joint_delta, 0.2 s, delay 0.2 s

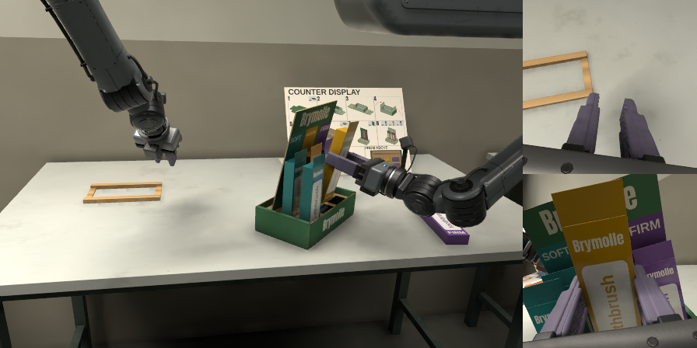R joints 9 27 -104 92 66 21 -149, 249 45 183, 71 68 19, 70 -71 -11, 51. L joints 14 87 -73 112 13 -16 -116, 392 438 147, 68 -13 -72, -33 -93 -14, 26. Torso joints 579. Base. Camera -641 396 481, 92 -18 -34, -18 -98 3

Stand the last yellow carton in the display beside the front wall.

R485485516442504525536498 B500500500
